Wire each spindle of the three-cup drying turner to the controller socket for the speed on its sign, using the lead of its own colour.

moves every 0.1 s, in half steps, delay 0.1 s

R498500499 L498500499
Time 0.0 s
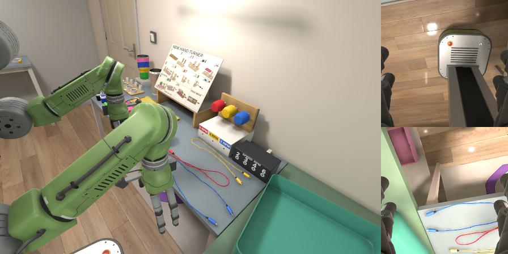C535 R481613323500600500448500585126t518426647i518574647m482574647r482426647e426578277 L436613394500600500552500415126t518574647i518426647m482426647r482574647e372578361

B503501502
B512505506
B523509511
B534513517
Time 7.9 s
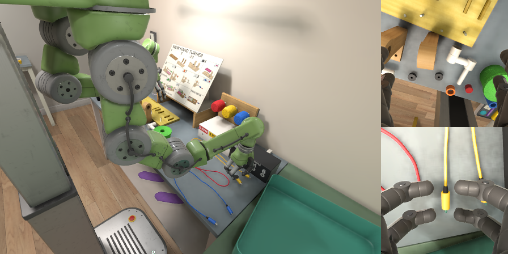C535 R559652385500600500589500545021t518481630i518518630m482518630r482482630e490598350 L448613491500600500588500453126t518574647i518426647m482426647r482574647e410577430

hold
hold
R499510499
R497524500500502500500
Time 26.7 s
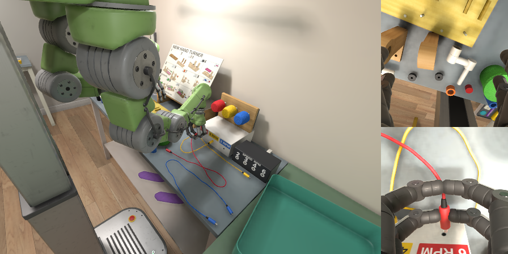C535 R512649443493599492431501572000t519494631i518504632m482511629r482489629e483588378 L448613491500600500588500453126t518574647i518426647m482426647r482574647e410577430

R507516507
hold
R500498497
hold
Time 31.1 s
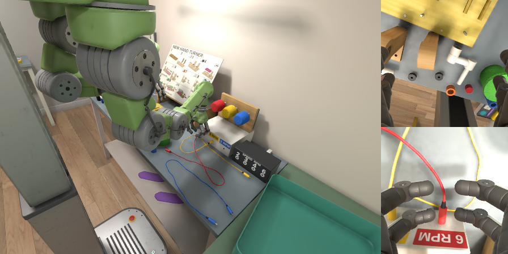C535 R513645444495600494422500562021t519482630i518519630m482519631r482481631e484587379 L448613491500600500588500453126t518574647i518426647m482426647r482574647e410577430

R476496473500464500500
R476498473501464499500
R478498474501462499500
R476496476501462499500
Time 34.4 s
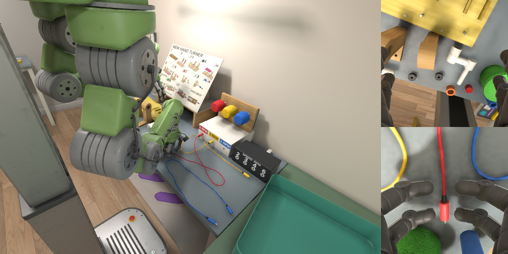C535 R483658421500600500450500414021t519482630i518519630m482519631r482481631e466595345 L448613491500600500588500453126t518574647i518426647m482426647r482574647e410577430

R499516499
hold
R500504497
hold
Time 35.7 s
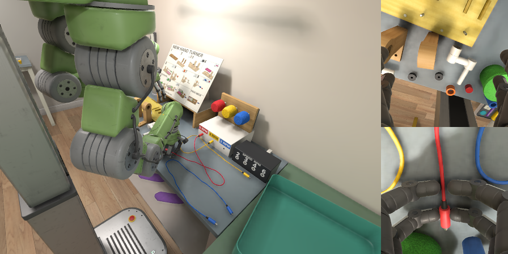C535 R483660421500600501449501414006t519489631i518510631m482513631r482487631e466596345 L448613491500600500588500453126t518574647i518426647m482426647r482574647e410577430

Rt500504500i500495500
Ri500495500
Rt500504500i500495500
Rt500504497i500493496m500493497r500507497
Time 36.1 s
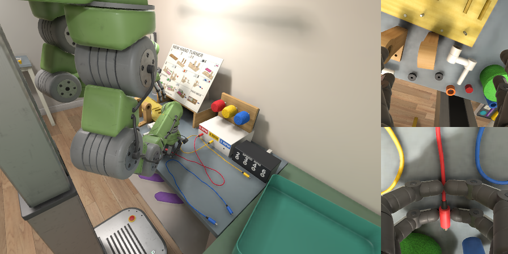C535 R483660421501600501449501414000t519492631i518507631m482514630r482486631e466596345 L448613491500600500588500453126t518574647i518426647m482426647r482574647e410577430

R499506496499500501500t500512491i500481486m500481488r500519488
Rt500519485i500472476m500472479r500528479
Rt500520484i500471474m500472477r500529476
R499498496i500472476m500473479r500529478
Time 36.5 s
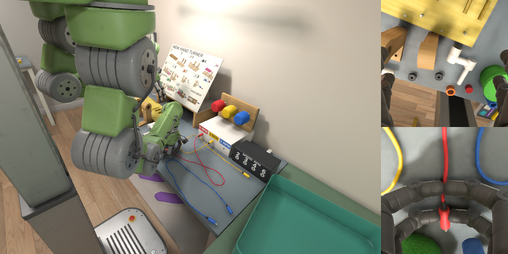C535 R483661421500600500449500414000t519495628i518504628m482510628r482489629e466596346 L448613491500600500588500453126t518574647i518426647m482426647r482574647e410577430

R499486496i500473477
R499476499
R500470500
R500470497m500472479
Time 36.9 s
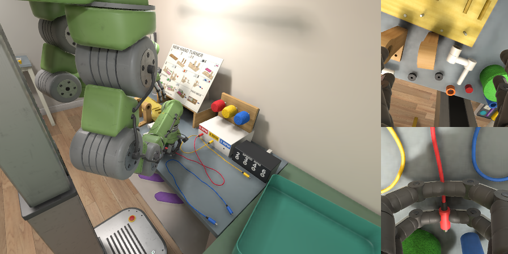C535 R483658421500600500449500414000t519495628i518504629m482511628r482489628e466595345 L448613491500600500588500453126t518574647i518426647m482426647r482574647e410577430

R500472497
R499480499
hold
hold
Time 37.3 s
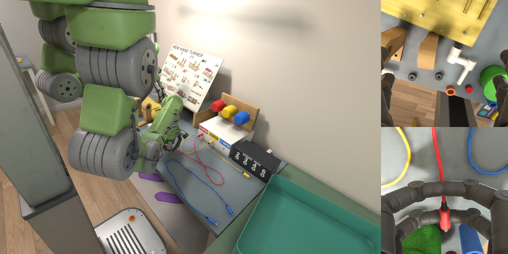C535 R483653421500600500449500414000t519495628i518504629m482511628r482489628e466594345 L448613491500600500588500453126t518574647i518426647m482426647r482574647e410577430

hold
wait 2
Re500512503
Rt500518486
hold
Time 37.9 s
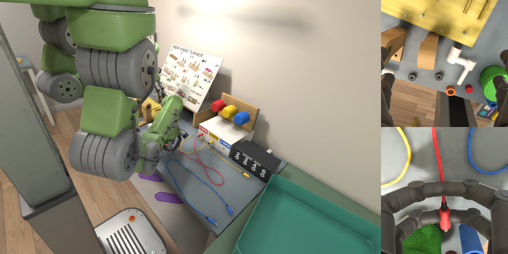C535 R483653421500600500449500414000t519495628i518504629m482511628r482489628e466595345 L448613491500600500588500453126t518574647i518426647m482426647r482574647e410577430

R501498499
hold
Ri500472476
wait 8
R502474490501508499500
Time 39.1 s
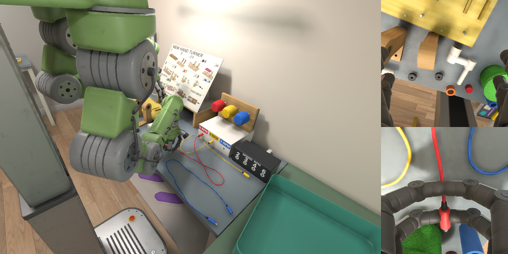C535 R483653421500600500449500414000t519495629i518504629m482511628r482489628e466595345 L448613491500600500588500453126t518574647i518426647m482426647r482574647e410577430

R504450485506516497500
R507444482506518497500
R507446482504518496500
R509444483504518496500
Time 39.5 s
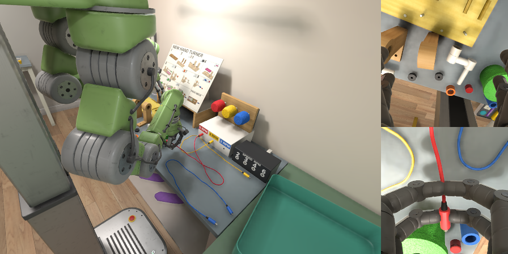C535 R484643418502600503440504420000t519495629i518504629m482511628r482489628e466593342 L448613491500600500588500453126t518574647i518426647m482426647r482574647e410577430

R512438480504522496500
R519426473504526496500
R529420466504528493500
R544422460506532492500
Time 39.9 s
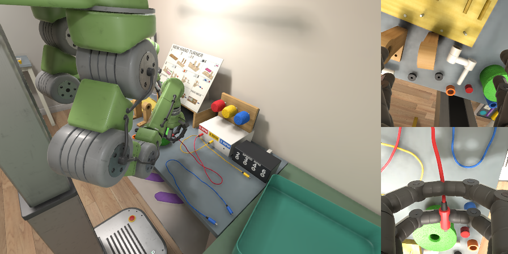C535 R488628413506600507427509432000t519495629i518504629m482511628r482489628e465589338 L448613491500600500588500453126t518574647i518426647m482426647r482574647e410577430

R557430453506532492500
R569444447503532492500
R577456445503534492500
R581466443504534490500
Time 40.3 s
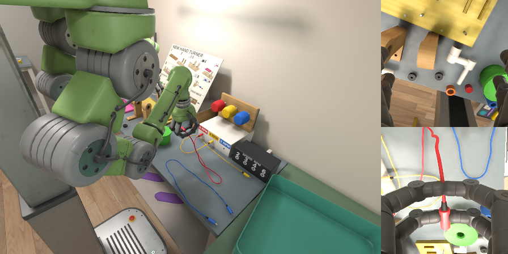C535 R501614403514599509414517452000t519495629i518504629m482511628r482489628e463584334 L448613491500600500588500453126t518574647i518426647m482426647r482574647e410577430

R581476440503532489500
R580486436500532489500
R579494432500534489500
R577502430502534487500
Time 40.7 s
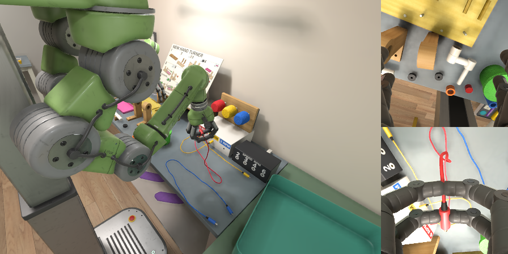C535 R519610390523597507406524475000t519495629i518504629m482511628r482489628e461583333 L448613491500600500588500453126t518574647i518426647m482426647r482574647e410577430

R575510428502534487500
R572516425499534487500
R499498499500500500500
hold
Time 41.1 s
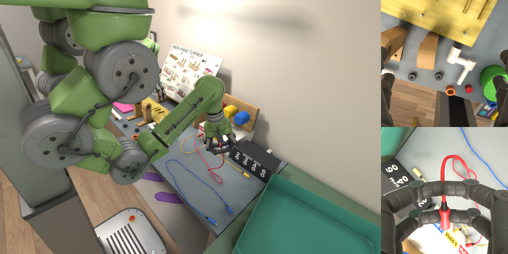C535 R534612376530595502405531497000t519495629i518504629m482511628r482489628e460587333 L448613491500600500588500453126t518574647i518426647m482426647r482574647e410577430

R483496514
hold
hold
R503500500
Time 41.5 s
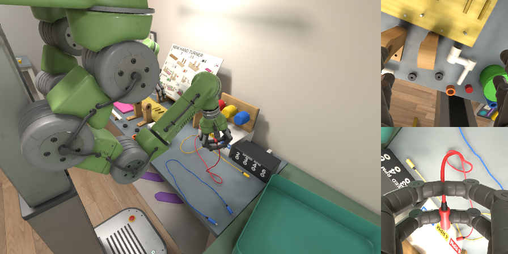C535 R530610381529596504405529491000t519495629i518504629m482511628r482489628e460586333 L448613491500600500588500453126t518574647i518426647m482426647r482574647e410577430

R518504502500508497500
R538510505500516494500
R559518504500524492500
R574522501500530489500
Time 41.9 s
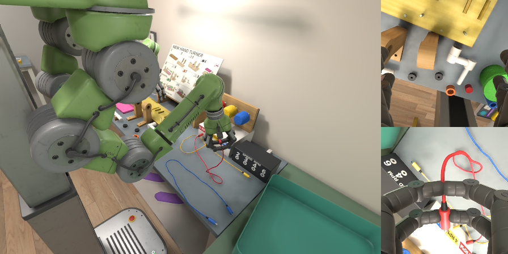C535 R536612382531595502405531498000t519495629i518504629m482511628r482489628e463587336 L448613491500600500588500453126t518574647i518426647m482426647r482574647e410577430

R577526487500532489500
R574528470499532490500
R567530454497534489500
R562530446496534487500
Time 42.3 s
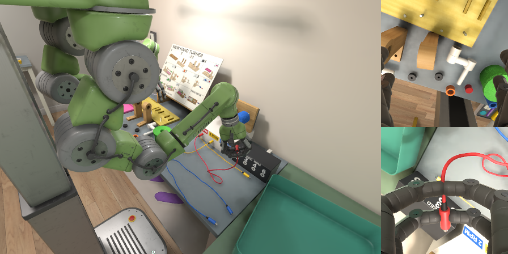C535 R553618378537593493410538521000t519495629i518504629m482511628r482489628e471591342 L448613491500600500588500453126t518574647i518426647m482426647r482574647e410577430

R557534441496534487500
R555540444496534487500
R549554458495534489500
R543566478495534489500
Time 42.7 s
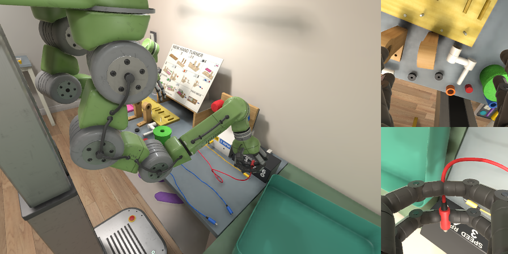C535 R565627366541589480421546541000t519495629i518504629m482511628r482489628e475596343 L448613491500600500588500453126t518574647i518426647m482426647r482574647e410577430

R531576506493534490500
R522578529493532490500
R523574539493530490500
R528566540494528491500
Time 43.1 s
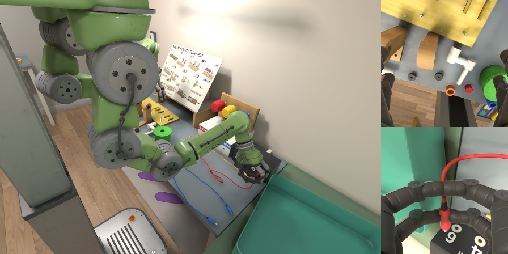C535 R573643368540585465437553557000t519495629i518504629m482511628r482489628e482599348 L449613491500600500588500453126t518574647i518426647m482426647r482574647e410577430

R526552533496520496500
R518536521499510499500
R507518510
R500504503501500499500
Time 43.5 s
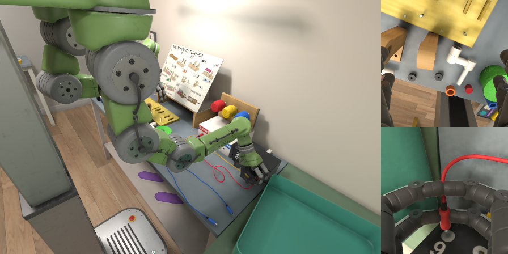C535 R578653374537582457446557562000t519495629i518504629m482511628r482489628e491599356 L449613491500600500588500453126t518574647i518426647m482426647r482574647e410577430

hold
hold
R499500499
hold
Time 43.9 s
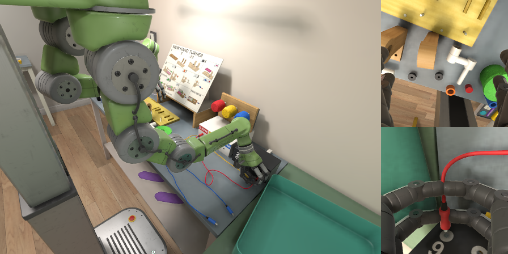C535 R578653374537583458446557563000t519495629i518504629m482511628r482489628e491599356 L448613491500600500588500453126t518574647i518426647m482426647r482574647e410577430

hold
R499500499
hold
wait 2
R503498503
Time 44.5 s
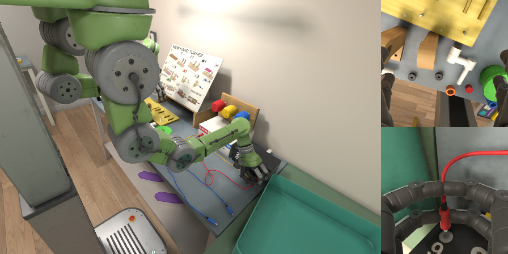C535 R578653374537583458446556563000t519495629i518504629m482511628r482489628e491599356 L448613491500600500588500453126t518574647i518426647m482426647r482574647e410577430

R507496507
R508496509
R507498507
R507498507
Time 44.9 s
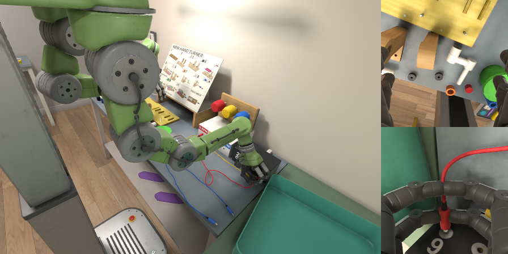C535 R579653376537583458446556563000t519495629i518504629m482511628r482489628e493598357 L448613491500600500588500453126t518574647i518426647m482426647r482574647e410577430

R508498509
R513496510
R514494512
R515494513
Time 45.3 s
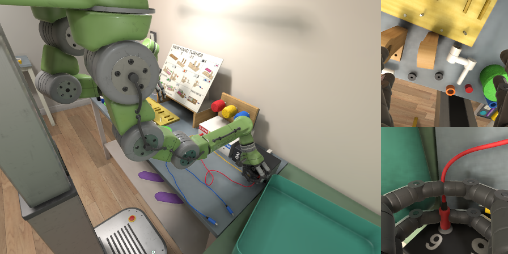C535 R581653377537583457446556563000t519495629i518504629m482511628r482489628e495597359 L448613491500600500588500453126t518574647i518426647m482426647r482574647e410577430

R515494513
R515492513
hold
R510494507
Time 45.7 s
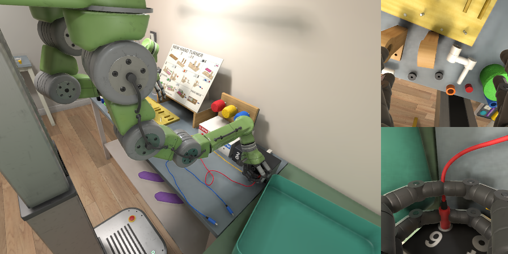C535 R582653378537583457446556563000t519495629i518504629m482511628r482489628e497597360 L448612491500600500588500453126t518574647i518426647m482426647r482574647e411577430

R503496503
R499498499
R496498496
R494498497
